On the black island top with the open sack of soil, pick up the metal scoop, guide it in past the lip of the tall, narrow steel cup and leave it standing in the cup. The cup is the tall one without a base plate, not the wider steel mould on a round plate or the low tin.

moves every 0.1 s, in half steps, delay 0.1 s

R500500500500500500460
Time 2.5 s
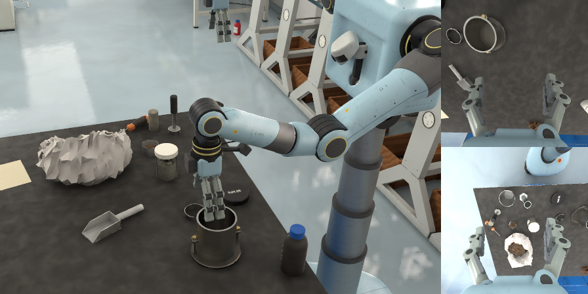C533 R504657665500600500533500405104e560567712 L496694490500600500532500405104e568662514

R496502501494500503460 L496488499498500502500
R490508502487500508460 L485468495497500507500
R486514501480500512460 L477450494498500511500
R481518497476500515469 L472442493496500511500
R475518488476498515500 L474442491496500511500
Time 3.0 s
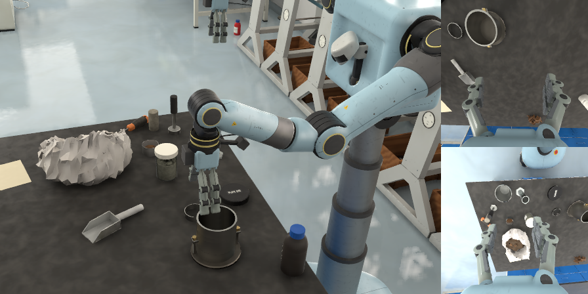C533 R501659665494599489533492406061e562578720 L493687489495600499532501405104e567659513

R470518481477498517500 L474442491496500513500
R467518478479498516500 L475440488496500513500
R467516474478498514500e499618514 L476440490496500513500
R465516474480498514500e489638496 L476438492494500513500
R461514466480498512500 L479440494496500513500
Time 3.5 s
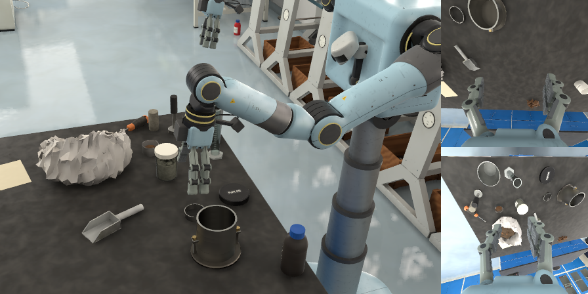C533 R493663660481593469537477410052e563611730 L486672487484599495532501405104e563651512

R458516459482496512500 L480438493496500511500
R455516455481496510500 L480438491496500511500
R452516450483496507500 L482438493496500513500
R451516446483494505500 L485436495496500513500
R448516440487492505500 L485436495496500513500
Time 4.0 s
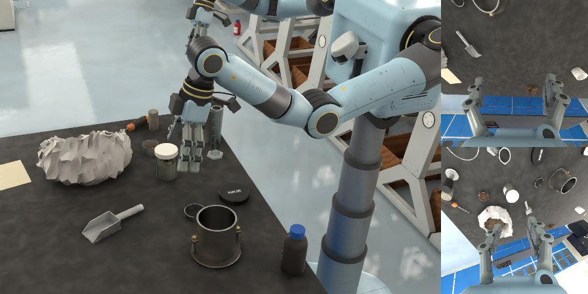C533 R482667649476585453542466416052e556649719 L481656485473596492532500405104e560644511

R445516435488490502500 L485438495496500511500
R444516427490488502500 L487436494496500511500
R442518419492486501500 L489436494496500513500
R442520415498486500500 L491436496496500513500
R441520411502486500500 L491434496496500513500
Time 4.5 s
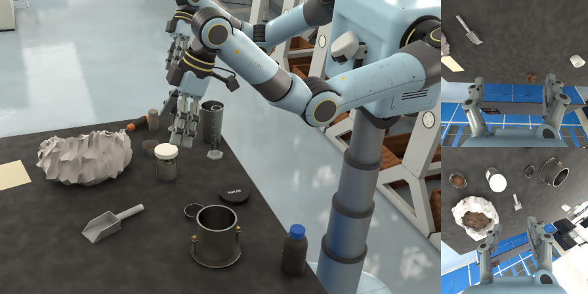C533 R467672630481580443551458425052e542669689 L477639484463592488532500405104e558636510

R442520409508484501500 L491434496496500511500
R444520409511484502500 L493434497496500511500
R448518406514486501500 L496436499496500513500
R452516405517488503500 L496436499496500513500
R456516404519490505500 L498434498496500513500
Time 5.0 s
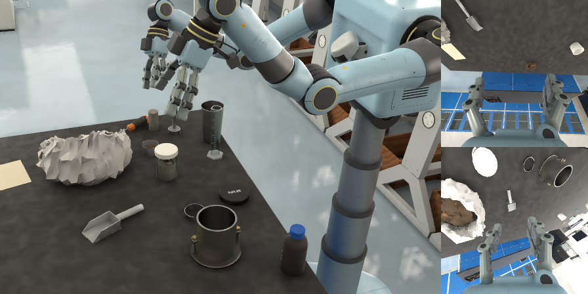C533 R452677606489584447561464430052e528666655 L475623483454587485532500405104e556628510

R458516404521492506500 L498434498496500511500
R457516402522494510500 L500440500496500511500
R459514402521498514500 L500448500498500509500
R464516403520500519500 L502466500497500507500
R468514404518502521500 L502482500
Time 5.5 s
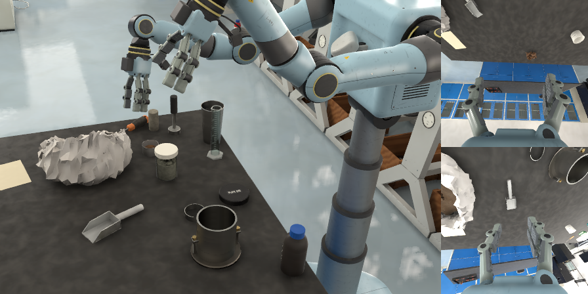C533 R442681580487592462568481429052e523650629 L474608483446582482532500405104e556620510

R474512413516502521500
R480506424514502522500
R489504449509500517500
hold
hold
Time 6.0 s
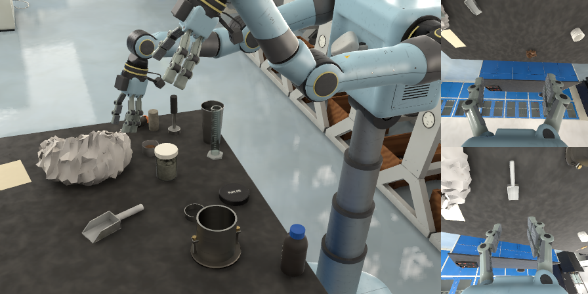C533 R438684560473592473570500428052e524635613 L474607482446582481532500405104e556619510

R495500507498502502500
hold
hold
hold
hold
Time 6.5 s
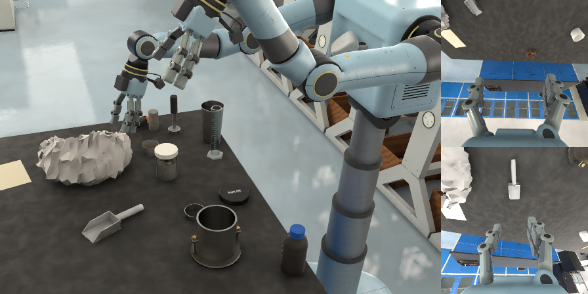C533 R437684561472592473569500428052e524636613 L474607483446582481532500405104e556619510

hold
L502498502
R500498502 L502496502
hold
L502498502
hold
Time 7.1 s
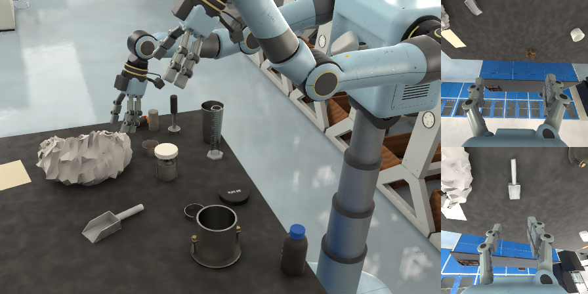C533 R437684561472592473569500428052e524636613 L474606483446582481532500405104e556619510

R500500500
R500504500 L500504500
R500512500e498510500 L500512500e500514500
R502522502e500526500 L500522502e500524498
R502534502e500536500 L502532502e500534498
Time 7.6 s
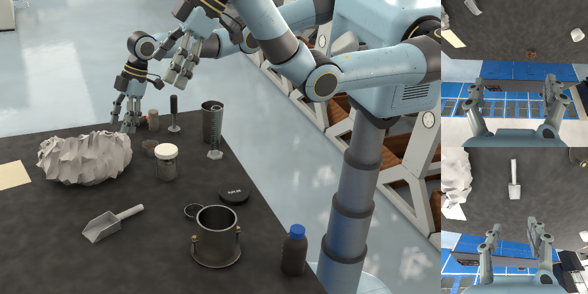C533 R436685561471592473569500428052e524636613 L474608483445582481532500405104e556620510

R500538500e500538500 L502538500e500540498
R502548500e500542500 L502548500e500548498
R502540500e500540500 L500540500e500542498
R500532500e498536500 L500532502e498534498
R500534500e498540500 L502534502e498536498
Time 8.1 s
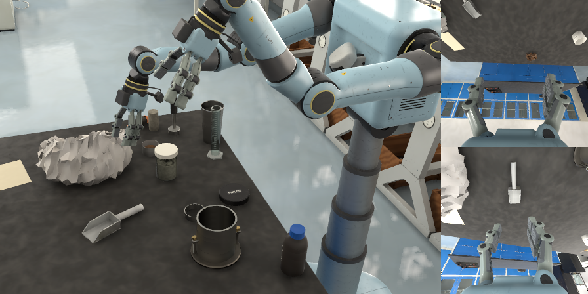C533 R437696561472592473569500428052e524646613 L474618483446582481532500405104e555631510

R502538502e498544500 L502538502e498540498
R502536500e500542500 L500536500e500538498
R500530500e498536500 L500532500e498532498
R502534500e498538500 L502534500e498534498
R502532502e498542498 L502532502e497534496
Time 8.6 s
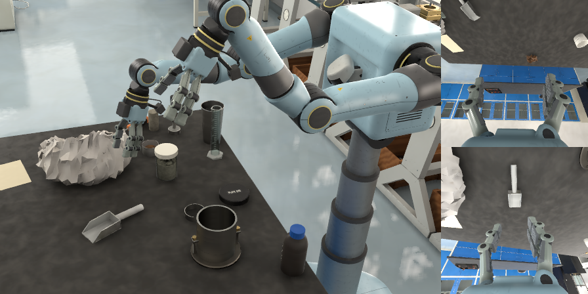C533 R437705561472592473569500428052e524656613 L474627483446582481532500405104e555640510

R502534500e498542500 L502534500e498536498
R500532500e498540498 L500532500e498534498
R500536500e498542498 L500536500e498536498
R500538500e498546500 L500538502e498540498
R502540502e498548498 L502540502e498542498
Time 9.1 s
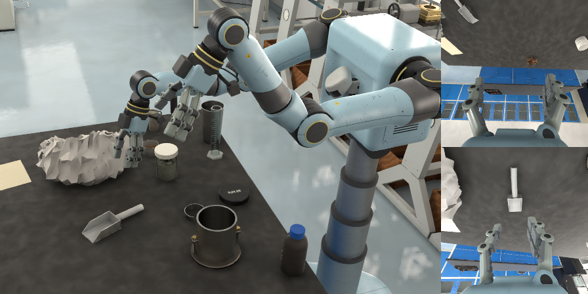C533 R437714561472592473569500428052e524667612 L474637483446582481532500405104e554650510

R502536502e498544498 L502536502e498538498
R502532500e498540498 L502530500e498534498
R502530500500500500500e498540498 L502530500e497532496
R500534500e498542498 L502534500e497536496
R500536500e498546498 L500538500e496540499
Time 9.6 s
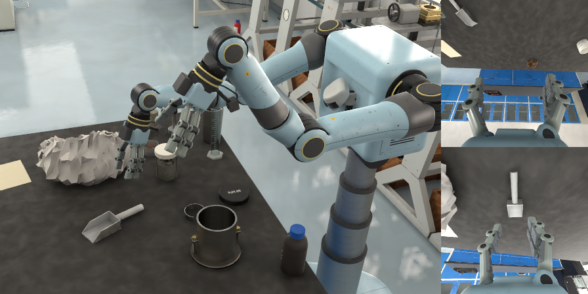C533 R437723561472592473569500428052e524678612 L474646483446582481532500405104e554660509

R500538500e498548498 L500538502e496540499
R502536500e498550498 L500536502e496540499
R502538502e498550498 L502538502e495542497
R502538500e498548498 L502538500e495542497
R500536500e498546498 L502536500e495538497
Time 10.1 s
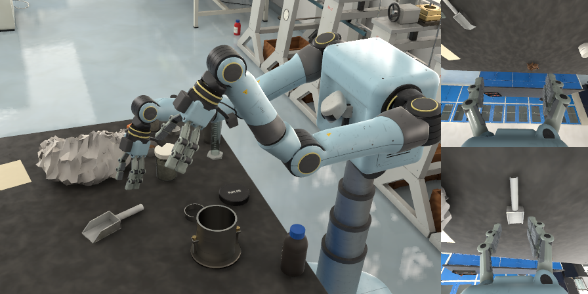C533 R437733561472592473569500428052e523691612 L474656483446582481532500405104e553671509

R500536500e498548498 L500536500e495538497
R500538502e498552498 L500538502e495542497
R502540502e498554498 L502540502e493544497
R502540500e498552498 L502540500e495544497
R502536500e498548498 L502536500e495540497
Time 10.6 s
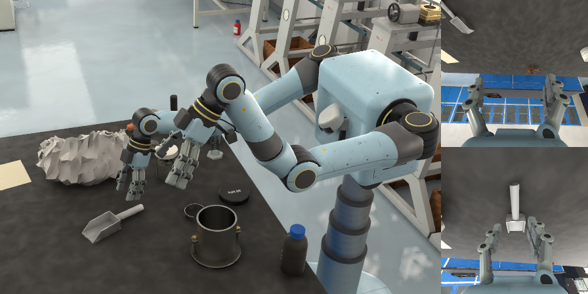C533 R437743561472592473569500428052e523704612 L474666483446582482532500405104e552682509

R500534500e498546498 L502534502e493538497
R500530500e496546499 L502530502e493536497
R500524500e495546497 L502524502e491530498
R500512500e498532498 L502512500e493518497
hold
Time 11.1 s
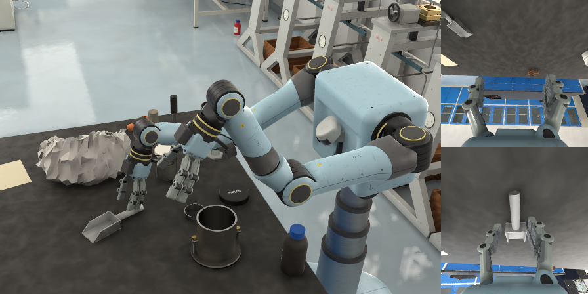C533 R437752561472592473569500428052e522716611 L474675483446582481532500405104e550692508

L502496502
hold
R502502502
hold
R502502500
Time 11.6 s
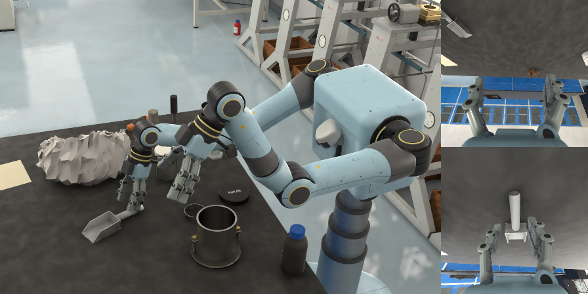C533 R437752561472592473569500428052e522718611 L474675483446582481532500405104e550693508

R504516499
R506532497
R506540497
R504536497
R502526500
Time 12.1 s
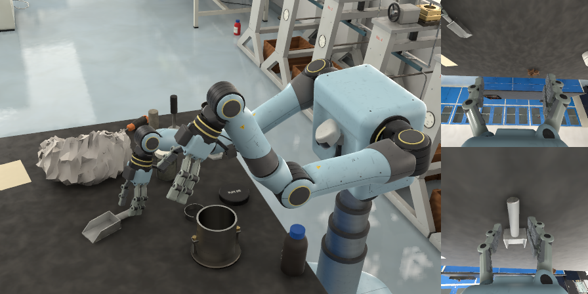C533 R437758561472592473569500428052e523720611 L474675483446582481532500405104e550693508

R500514500
R500504502
hold
hold
hold
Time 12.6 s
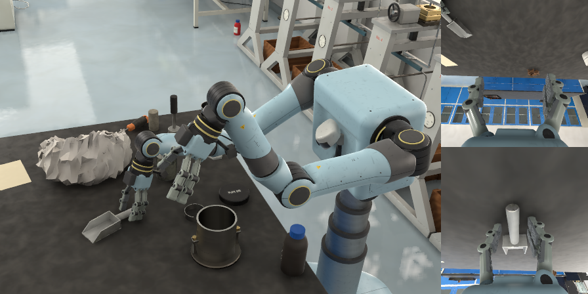C533 R437761560472592473569500428052e524721611 L474675483446582481532500405104e550693508

R500502500500498500460
R500502500500498500460
R500502502500500500460
R500502502500500500460
hold
hold
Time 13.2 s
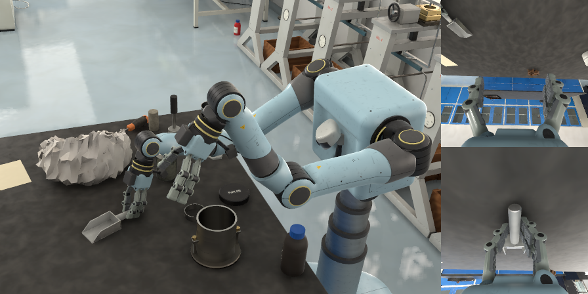C533 R438761560473592472570499428021e524721611 L475675483446582481532500405104e550693508

hold
hold
R498500502 L500496500
R498494502e502492500 L500490500e502490500
R498482502e502480500 L502482500e504482499
R500470500500500502500e504468499 L504472501e504472501
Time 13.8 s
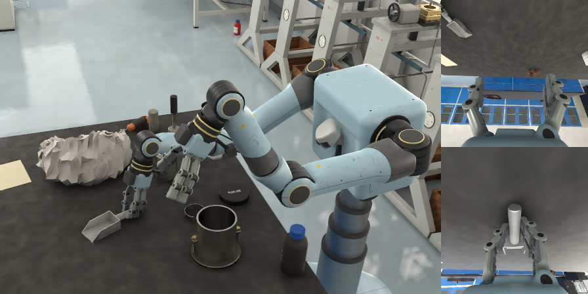C533 R437761561473592472570499428020e524721611 L474674483446582481532500405104e550692508

R502460500e504458499 L504464501e506464501
R502454500e504450501 L502456502e506454501
R500448500e502444502 L500450502e506448501
R500446500e500444502 L502446502e506446501
R502452500e502450502 L502452502e506452501
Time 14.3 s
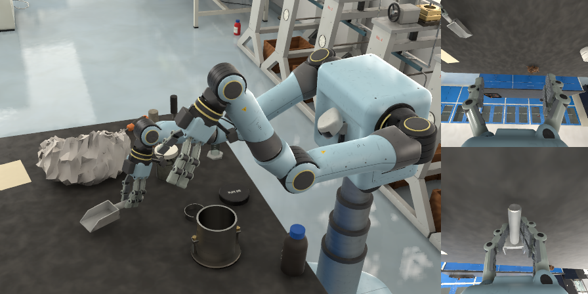C533 R437750560472592473570500428020e524709612 L475663483445582481532500405104e551681508

R502458500e502452502 L502458500e506456501
R502462500e502454502 L500464500e506462501
R500462500e502454502 L500464500e506462501
R500462502e502456502 L502462502e504462501
R500460502e502456502 L502460502e504462501
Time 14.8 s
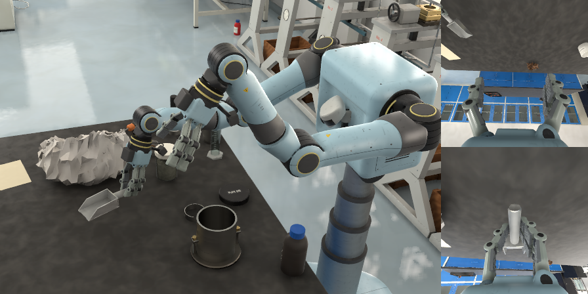C533 R437739560472592473570500428020e524696612 L475653483446582481532500405104e552669509

R502460500e502454502 L502460500e504460501
R502460500e502452502 L500462500e504460501
R500458500e502450502 L502460500e504460501
R500458500e502452502 L502460502e504460501
R502462500e502456502 L502462502e504462499
